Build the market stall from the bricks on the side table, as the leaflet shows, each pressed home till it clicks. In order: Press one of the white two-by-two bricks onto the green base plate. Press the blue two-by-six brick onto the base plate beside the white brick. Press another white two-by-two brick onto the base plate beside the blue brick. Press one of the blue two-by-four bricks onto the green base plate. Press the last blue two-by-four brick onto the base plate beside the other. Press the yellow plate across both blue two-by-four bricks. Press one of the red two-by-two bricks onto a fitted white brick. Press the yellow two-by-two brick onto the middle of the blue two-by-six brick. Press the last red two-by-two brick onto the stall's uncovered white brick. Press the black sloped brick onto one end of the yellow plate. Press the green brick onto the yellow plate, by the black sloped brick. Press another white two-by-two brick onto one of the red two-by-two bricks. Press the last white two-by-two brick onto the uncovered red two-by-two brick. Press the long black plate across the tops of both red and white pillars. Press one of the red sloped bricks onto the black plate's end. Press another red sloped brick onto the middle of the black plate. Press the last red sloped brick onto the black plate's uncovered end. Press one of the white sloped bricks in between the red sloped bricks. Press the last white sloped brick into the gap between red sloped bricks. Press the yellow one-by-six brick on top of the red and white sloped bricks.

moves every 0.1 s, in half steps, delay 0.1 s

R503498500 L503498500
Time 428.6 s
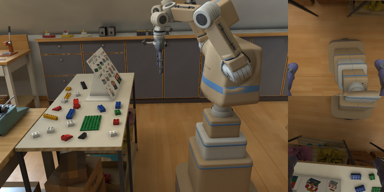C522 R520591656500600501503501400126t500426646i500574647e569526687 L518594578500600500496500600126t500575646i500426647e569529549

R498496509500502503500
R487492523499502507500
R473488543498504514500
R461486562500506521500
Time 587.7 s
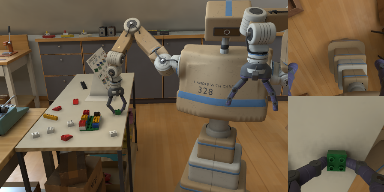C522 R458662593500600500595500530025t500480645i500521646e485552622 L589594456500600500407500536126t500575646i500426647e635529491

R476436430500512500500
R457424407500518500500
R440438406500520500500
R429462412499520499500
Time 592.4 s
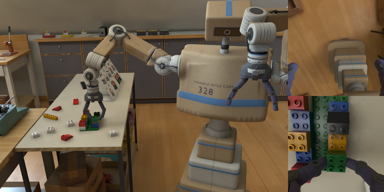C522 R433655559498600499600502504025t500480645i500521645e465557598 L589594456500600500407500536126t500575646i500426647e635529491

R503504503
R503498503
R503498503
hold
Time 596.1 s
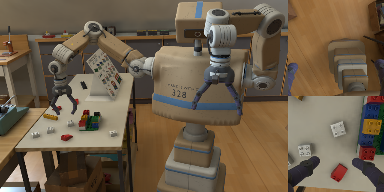C522 R396642551501600500600499506055t500464646i500535647e435551585 L558594448500600500407500536126t500575646i500426647e604529484

R420524482500490503500
R444546487500494503500
R473550494
R492544500497498503500
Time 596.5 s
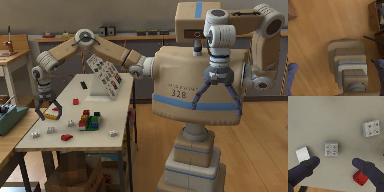C522 R379648547501600501599499512055t500464646i500535647e428558569 L557594448500600500407500536126t500575646i500426647e604529484

R501522501
R504506501
hold
hold
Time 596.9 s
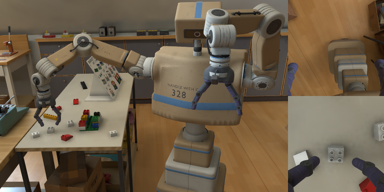C522 R377655547500600500599500513055t500464646i500535647e427562569 L557594448500600500407500536126t500575646i500426647e604529484

hold
hold
R503512503t500505500i500495500
R503528503
R503528503t500505500i500495500
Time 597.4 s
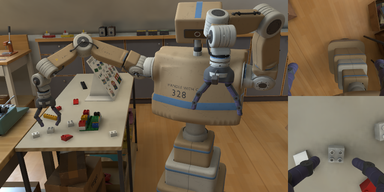C522 R377656547500600500599500513053t500465646i500535647e426563569 L557594448500600500407500536126t500575646i500426647e604529484

R501520501t500505500i500495500
R503510500t500504500i500495500
Rt500504500i500495500
Rt500504500i500495500
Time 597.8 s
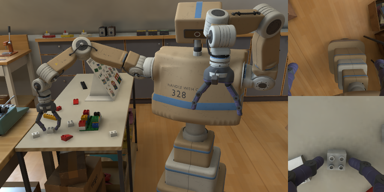C522 R377662547500600500599500513040t500472646i500528647e425566569 L557594448500600500407500536126t500575646i500426647e604529484

Rt500504500i500495500
Rt500504500i500495500
Rt500504500i500495500
R503496503t500501500i500498499
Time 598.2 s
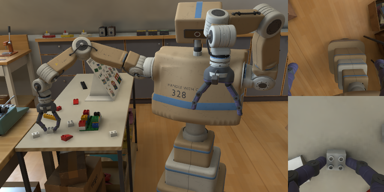C522 R377662546500600500599500513029t500477646i500523647e425566569 L557594448500600500407500536126t500575646i500426647e604529484

Rt500509497i500486495
Rt500517493i500473488
Rt500523490i500466484
R507492501
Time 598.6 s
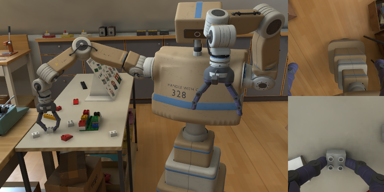C522 R377662547500600500599500513026t500478645i500521646e425566569 L557594448500600500407500536126t500575646i500426647e604529484

R524476503500502500500t500523490
R546454506500504500500
R576434509500506500500
R600424512501506499500
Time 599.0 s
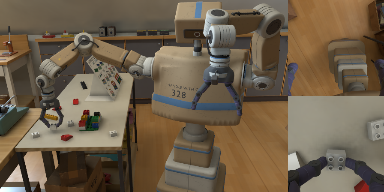C522 R384656547500600499599500511025t500479645i500520646e427562574 L557594448500600500407500536126t500575646i500426647e604529484

R610438513501506499500
R611462514501508499500e537466555
R601486513
R587504511503506497500
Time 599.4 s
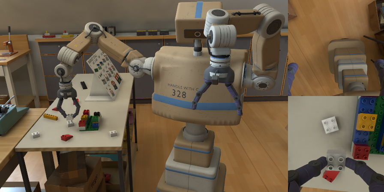C522 R406645549499600499600501506025t500479645i500520646e436552589 L558594448500600500407500536126t500575646i500426647e604529484

R563510508
R539510505500502497500
R519504503
R509500502
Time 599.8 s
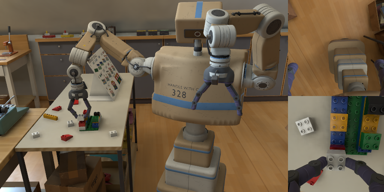C522 R417648550499600500600501504025t500479645i500520646e438552595 L557594448500600500407500536126t500575646i500426647e604529483

hold
hold
hold
R501504501
R503510500499500501500
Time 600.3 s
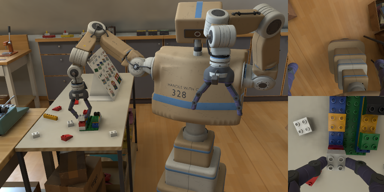C522 R417648550500600500600500504025t500479645i500520646e438552595 L557594448500600500407500536126t500575646i500426647e604529483

R503510500
R503506500
R503506500
R504510501
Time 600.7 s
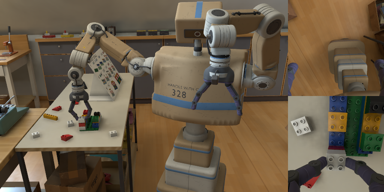C522 R417650550499600499600501504025t500479645i500520646e437553595 L557594448500600500407500536126t500575646i500426647e604529483

R504514501
R503514503
R504510501500500500500
hold
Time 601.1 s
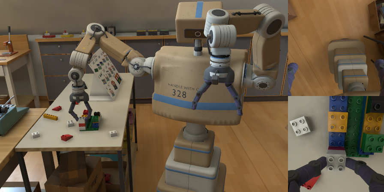C522 R417651550499600499600501504025t500479645i500520646e437554595 L558594448500600500407500536126t500575646i500426647e604529483

R504504501
R503496503
hold
hold
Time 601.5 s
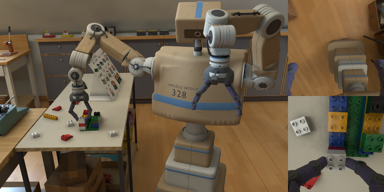C522 R417651550499600499600501504025t500479645i500520646e437554595 L557594448500600500407500536126t500575646i500426647e604529484

hold
R503496500t500511496i500482494
Rt500501500i500499500
R501494501t500498500i500502500
R501490501t500496500i500504500
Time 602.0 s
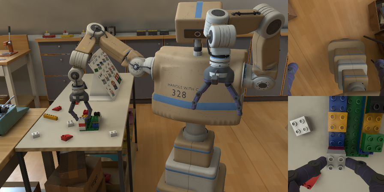C522 R418651550499600499600501504028t500477645i500522646e437554595 L557594448500600500407500536126t500575646i500426647e604529483

R500476503t500490500i500511500
R495458503500496500500t500487500i500514500
R465452512501484499500t500491500i500510500
R435466522501470496500
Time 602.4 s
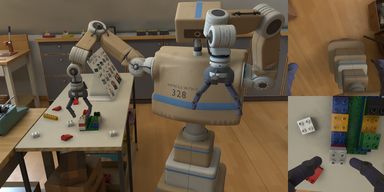C522 R416645551499600500600501507050t500466645i500533646e439551595 L557594448500600500407500536126t500575646i500426647e604529483

R418508537501462493500t500499501
R425550551504460493500
R449562551503468497500
R484548536500482500500
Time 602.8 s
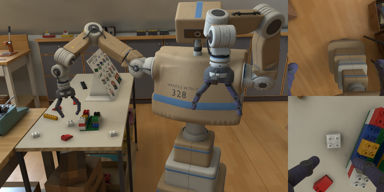C522 R399650559505600502594494533055t500464646i500535646e436553590 L557594448500600500407500536126t500575646i500426647e604529483

R501524520
R503506508500498503500
hold
hold
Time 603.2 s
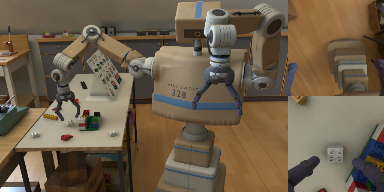C522 R398655563505600502592495539055t500464646i500535646e434556591 L558594448500600500407500536126t500575646i500426647e604529483

hold
hold
R504514501t500505500i500495500
R504528501
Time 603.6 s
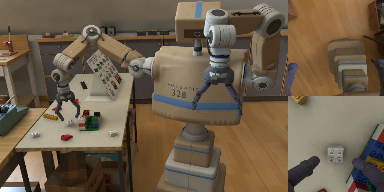C522 R398655563505600502592495538055t500464646i500535646e434556591 L557594448500600500407500536126t500575646i500426647e604529483

R501528501t500505500
R501522501t500506500i500495500
R501512501t500506500i500495500
R504502501t500506500i500495500
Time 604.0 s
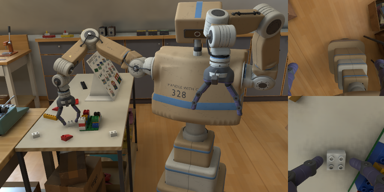C522 R398662563505600502592495538042t500471646i500529646e432560591 L557594448500600500407500536126t500575646i500426647e604529483

Rt500506500i500495500
Rt500506500i500496500
Rt500506500i500495500
Rt500501499i500499500
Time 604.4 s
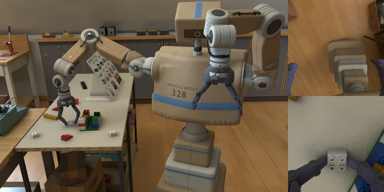C522 R398662563505600502592495538030t500478646i500525647e432560591 L557594448500600500407500536126t500575646i500426647e604529483

Rt500509497i500487496
Rt500517493i500474490
Rt500524489i500466484
hold
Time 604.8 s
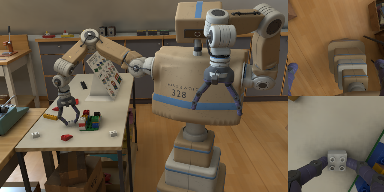C522 R398662563505600502592495538026t500480646i500523646e432560591 L557594448500600500407500536126t500575646i500426647e604529483

R502494504i500466484
R504478520500506500500t500523490
R509456541500516500500
R530430562500526500500
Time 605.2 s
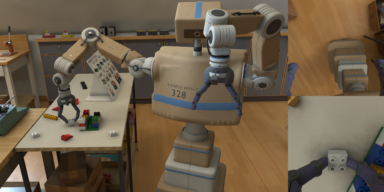C522 R399659566505600502593495535025t500481645i500523646e433559592 L557594448500600500407500536126t500575646i500426647e604529483

R556418575500534500500
R569432567500534500500
R568460547500530497500
R551496530500522497500
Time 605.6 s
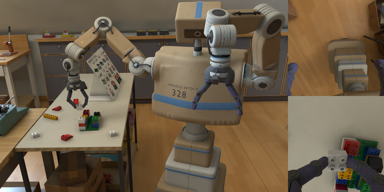C522 R410645579504600500599496513025t500481645i500523646e447547604 L558594449500600500407500536126t500575646i500426647e604529483

R533522517501514499500
R516518506
hold
hold
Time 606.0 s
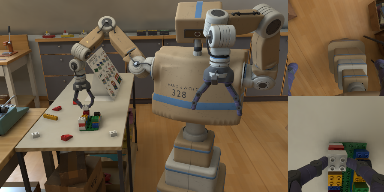C522 R416648582505600500600495504025t500481645i500523646e452547609 L557594448500600500407500536126t500575646i500426647e604529483

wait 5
R501498501
hold
hold
hold
